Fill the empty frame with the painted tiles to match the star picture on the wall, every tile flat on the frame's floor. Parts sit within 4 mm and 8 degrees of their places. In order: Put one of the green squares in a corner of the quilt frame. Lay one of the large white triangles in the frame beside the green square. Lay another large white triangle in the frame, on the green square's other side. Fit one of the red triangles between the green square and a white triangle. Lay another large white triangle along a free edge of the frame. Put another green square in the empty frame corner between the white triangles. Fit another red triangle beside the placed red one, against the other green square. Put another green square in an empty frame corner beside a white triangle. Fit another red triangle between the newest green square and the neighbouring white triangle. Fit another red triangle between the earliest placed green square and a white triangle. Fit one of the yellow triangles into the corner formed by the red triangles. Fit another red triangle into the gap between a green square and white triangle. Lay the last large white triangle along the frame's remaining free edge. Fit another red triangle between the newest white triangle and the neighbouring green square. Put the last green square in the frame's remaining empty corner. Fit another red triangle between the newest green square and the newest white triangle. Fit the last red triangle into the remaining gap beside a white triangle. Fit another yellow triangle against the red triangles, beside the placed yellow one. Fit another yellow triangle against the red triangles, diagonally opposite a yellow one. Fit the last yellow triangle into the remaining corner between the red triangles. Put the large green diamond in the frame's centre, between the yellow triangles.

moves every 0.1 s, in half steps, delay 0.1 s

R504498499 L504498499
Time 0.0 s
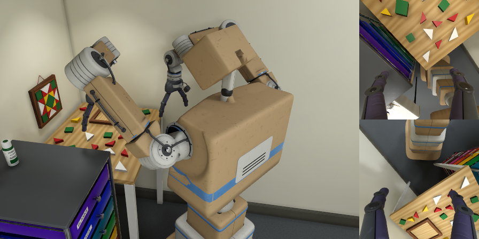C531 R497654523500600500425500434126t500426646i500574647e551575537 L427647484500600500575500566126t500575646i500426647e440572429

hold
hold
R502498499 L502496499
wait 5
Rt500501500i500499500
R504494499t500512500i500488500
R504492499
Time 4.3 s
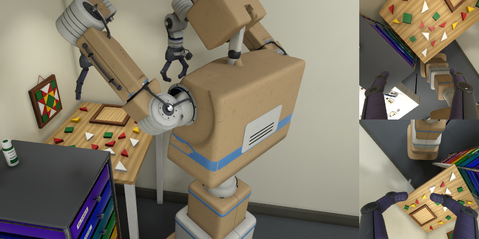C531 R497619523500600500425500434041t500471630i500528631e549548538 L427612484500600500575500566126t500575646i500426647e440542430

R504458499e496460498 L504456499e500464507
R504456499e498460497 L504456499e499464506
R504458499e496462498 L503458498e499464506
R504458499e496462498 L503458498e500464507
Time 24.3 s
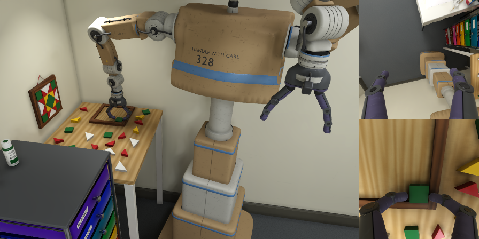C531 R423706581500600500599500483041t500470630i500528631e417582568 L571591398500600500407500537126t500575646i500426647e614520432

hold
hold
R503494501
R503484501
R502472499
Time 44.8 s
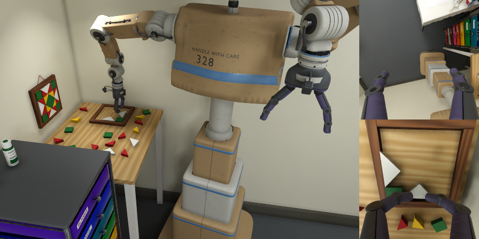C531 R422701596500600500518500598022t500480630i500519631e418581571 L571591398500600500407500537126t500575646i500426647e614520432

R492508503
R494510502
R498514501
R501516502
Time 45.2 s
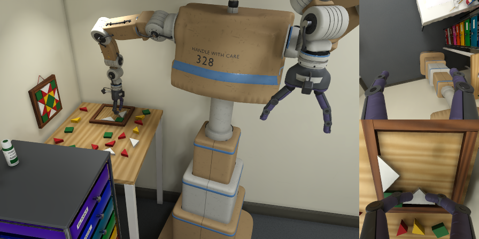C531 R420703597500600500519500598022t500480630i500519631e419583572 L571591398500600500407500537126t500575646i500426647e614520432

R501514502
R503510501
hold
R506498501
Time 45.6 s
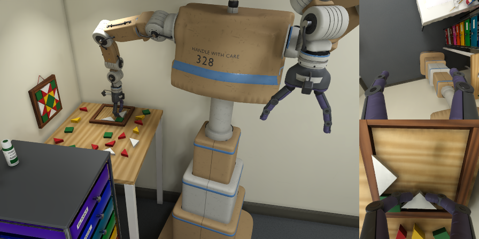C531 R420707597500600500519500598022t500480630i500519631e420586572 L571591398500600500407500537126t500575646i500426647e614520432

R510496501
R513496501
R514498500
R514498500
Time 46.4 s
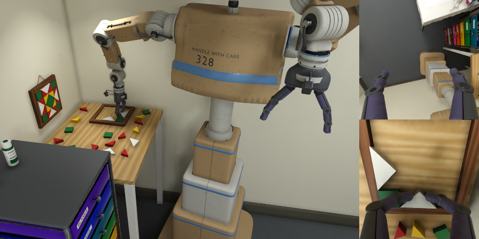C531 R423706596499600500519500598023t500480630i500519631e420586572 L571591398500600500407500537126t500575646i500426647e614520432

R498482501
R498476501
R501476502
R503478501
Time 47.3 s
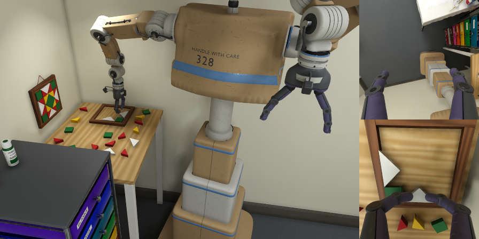C531 R422701596500600500519500598023t500480630i500519631e418581571 L571591398500600500407500537126t500575646i500426647e614520432

R503474498
R506476487500504500500
R508486468499510498500
R514494438499518498500
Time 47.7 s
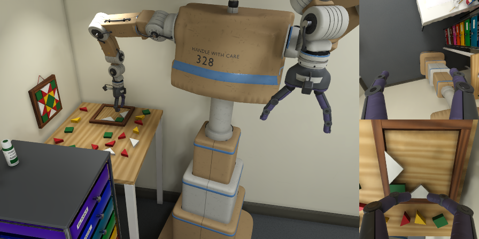C531 R423697594500600500521500598030t500477630i500523631e417578570 L571591398500600500407500537126t500575646i500426647e614520432

R515496411500526500500
R501496396500532500500
R482496392500536500500
R466498391500538500500
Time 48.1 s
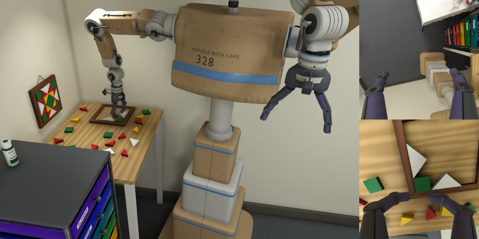C531 R424697575500600500540501592030t500476630i500523631e415573566 L571591398500600500407500537126t500575646i500426647e613520432

R465498389500536500500
R482498382499536498500
R503496381500536500500
R522496385502536499500
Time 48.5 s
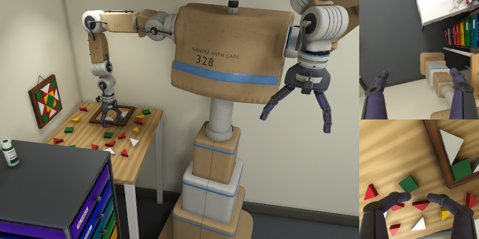C531 R418697551500600499563501578030t500476630i500523631e414571564 L571591398500600500407500537126t500575646i500426647e614520432

R534496384502536499500
R546498388500536500500
R557502393500536500500
R564512408500534500500
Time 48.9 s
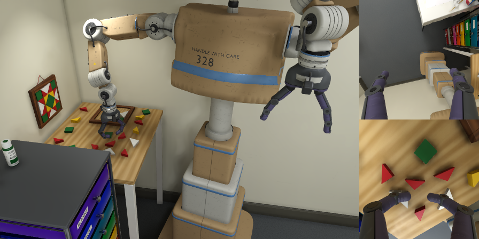C531 R426697526500600499581500558030t500476630i500523631e414581561 L571591398500600500407500537126t500575646i500426647e614520432

R567520420501532502500e516588448
R556520446501522502500
R538512467500514500500
R521506488
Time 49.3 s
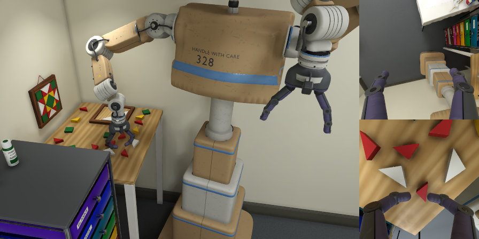C531 R438701512500600500591500541030t500476630i500523631e417598552 L571591398500600500407500537126t500575646i500426647e614519432

hold
hold
hold
hold
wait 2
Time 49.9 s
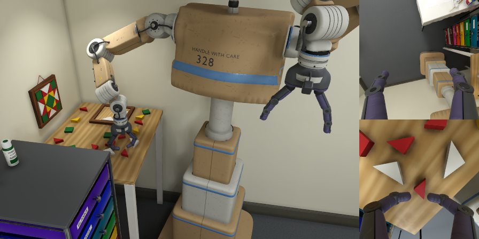C531 R439702511500600500592500540030t500476630i500523631e418600551 L571591398500600500407500537126t500575646i500426647e614519432

R504496502
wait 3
R501506502
R504516502
R504520502
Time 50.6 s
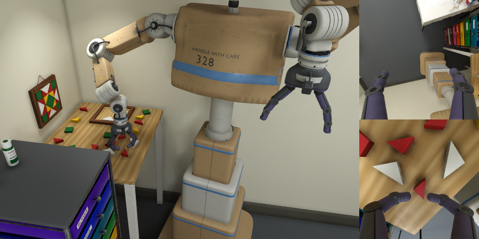C531 R439702511500600500592500540030t500476630i500523631e418600551 L571591398500600500407500537126t500575646i500426647e614519432

R503520501500502500500
R503516501
R503508501
hold
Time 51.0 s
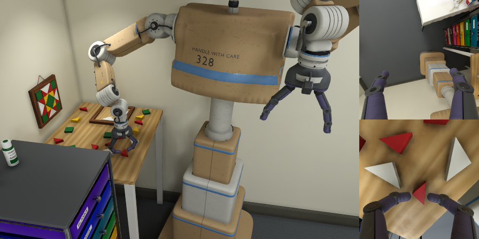C531 R440707511500600500592500539030t500476630i500523631e419603551 L571591398500600500407500537126t500575646i500426647e614520432

hold
hold
Rt500507500i500495500
R503498501
Ri500495500
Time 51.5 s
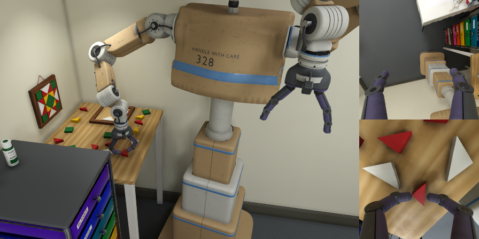C531 R440708511500600500592500539025t500480630i500521631e419603551 L571591398500600500407500537126t500575646i500426647e614519432

Ri500495500
Rt500499499i500497498
Rt500501498i500494497
Rt500504497i500492495
hold
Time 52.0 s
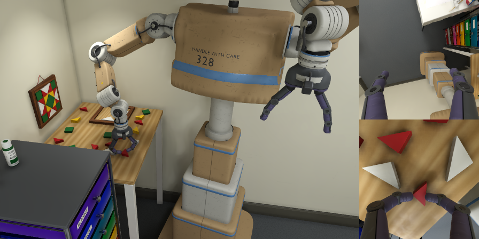C531 R440708511500600500592500539022t500480630i500519631e419604551 L571591398500600500407500537126t500575646i500426647e614520432

R501490502t500506497i500492496
R501478502i500492497
R494464506
R484452515501498502500
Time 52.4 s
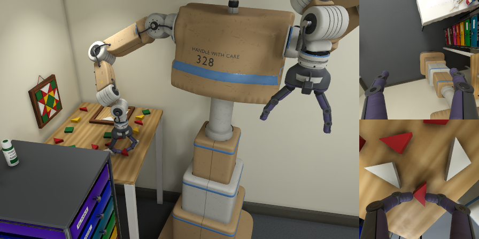C531 R440706511500600500592500539022t500481630i500518630e419602551 L571591398500600500407500537126t500575646i500426647e614520432

R467456536501496502500
R448472563500494500500
R439488588499492498500
R440494605499490498500
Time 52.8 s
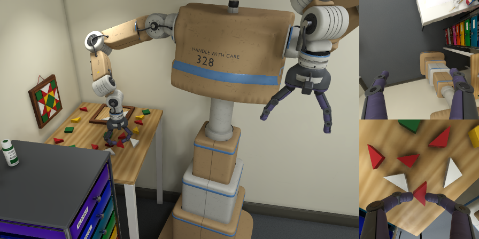C531 R432698519499600500591501541021t500481630i500519631e415591556 L571591398500600500407500537126t500575646i500426647e614519432

R447496616500490500500
R461496622500492500500
R474496625498492501500
R488496628498490501500
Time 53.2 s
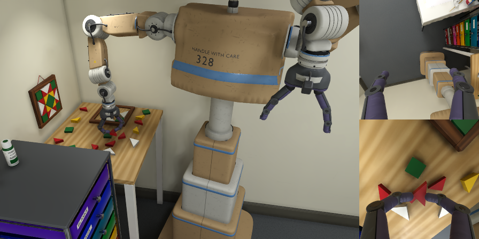C531 R421698542500600501588500547021t500481630i500519631e414576563 L571591398500600500407500537126t500575646i500426647e614520432

R507496627498490501500
R534496624500490500500
R535500618500492500500
R511506610498492501500
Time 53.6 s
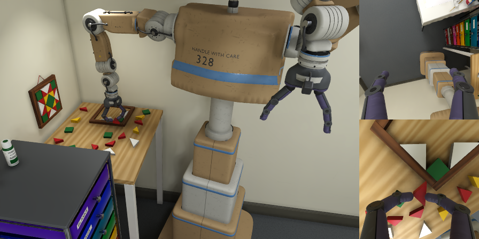C531 R422698568500600500584499554021t500481630i500519631e414572565 L571591398500600500407500537126t500575646i500426647e614520432

R492510594498494501500
R490510564498496501500
R494508538
R500502514501498502500
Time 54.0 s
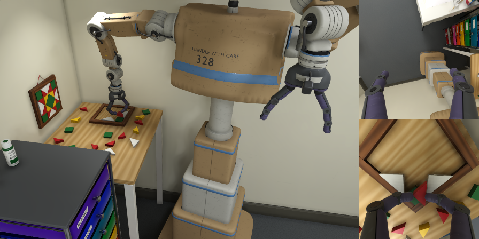C531 R422700588500600500582500558021t500481630i500519631e416577569 L571591398500600500407500537126t500575646i500426647e614520432

hold
hold
hold
hold
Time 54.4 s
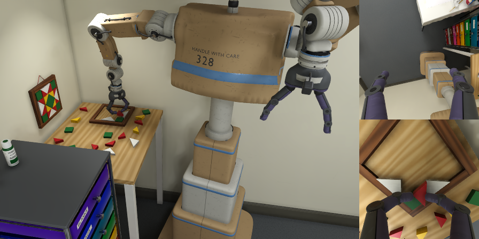C531 R421701589500600500581500558021t500481630i500519631e417578569 L571591398500600500407500537126t500575646i500426647e614520431

R500502500
R500506500
R502506499
R503504501
R501504502
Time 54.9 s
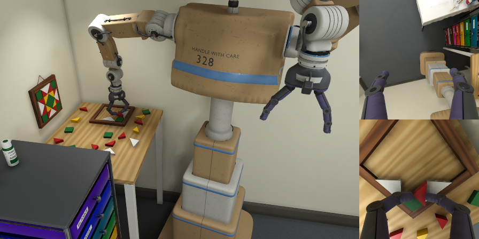C531 R421702589500600500581500558021t500481630i500519631e417579570 L571591398500600500407500537126t500575646i500426647e614520432

R501504502
R503506498
R505508497
R506508498
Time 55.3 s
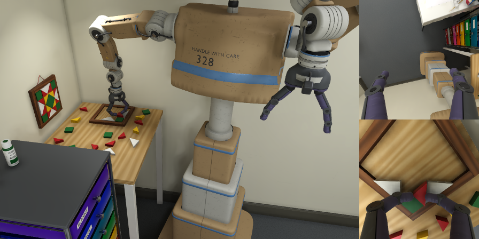C531 R421703589500600500581500558021t500481630i500519631e418581570 L571591398500600500407500537126t500575646i500426647e614520432

R506506501
hold
R503498501
Rt500505498i500491496
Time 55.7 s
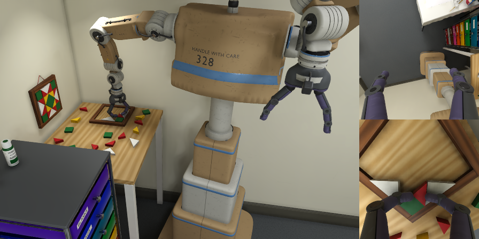C531 R422705589500600500581500558021t500481630i500519631e418582570 L571591398500600500407500537126t500575646i500426647e614520432

hold
Rt500504498i500493496
Rt500501499i500498499
Rt500499500i500501500
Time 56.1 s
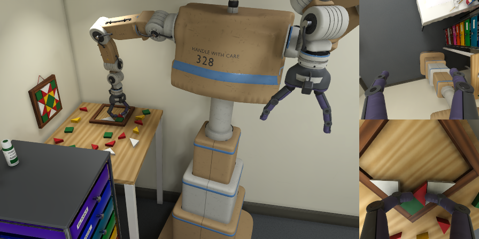C531 R422705589500600500581500558021t500481630i500519631e418582570 L571591398500600500407500537126t500575646i500426647e614520432

Rt500497500i500504500
R503496501t500494500i500506500
Rt500491500i500509500
hold
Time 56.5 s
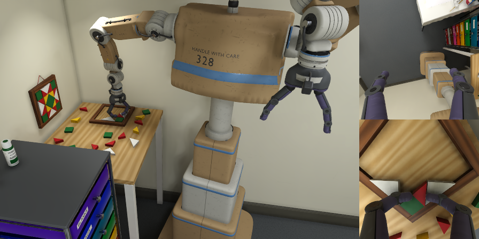C531 R422705589500600500581500558028t500478630i500522631e418582570 L571591398500600500407500537126t500575646i500426647e614520432

hold
hold
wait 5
R503494501
R503484501
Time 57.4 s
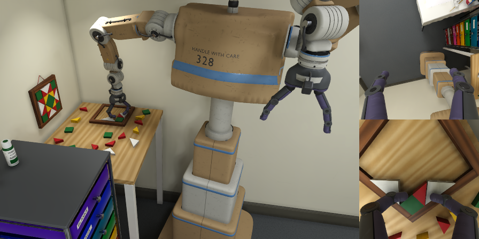C531 R422705589500600500581500558041t500471630i500528631e418582570 L571591398500600500407500537126t500575646i500426647e614520432

R503472501
R510462486500502500500
R517458467500504500500
R529472435497508499500
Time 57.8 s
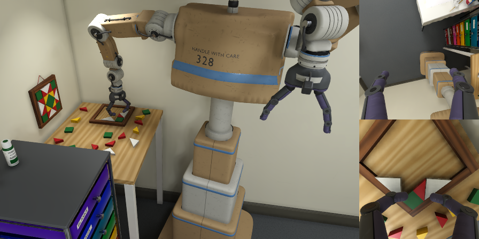C531 R422700588500600501581500558041t500471630i500528631e416578569 L571591398500600500407500537126t500575646i500426647e614520432

R539488407497512499500
R546496388500514500500
R552498379500516500500
R559500375500516500500
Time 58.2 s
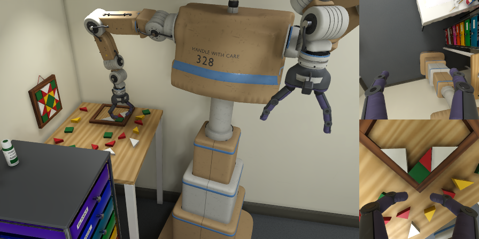C531 R430697570499600500586501551041t500471630i500528631e415573566 L571591398500600500407500537126t500575646i500426647e614520431

R560502381500514500500
R563510389500514500500
R565520402499512498500
R554520429499508498500
